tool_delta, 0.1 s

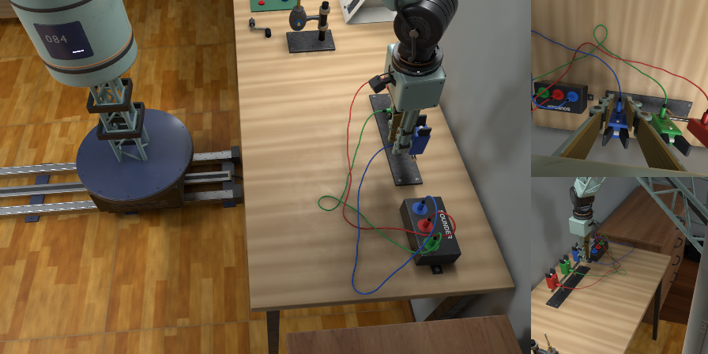R 299 792 645, 10 99 1, -8 0 100, 28. Camera 920, -2 82 57, 100 2 0

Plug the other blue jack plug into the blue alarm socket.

R502500493
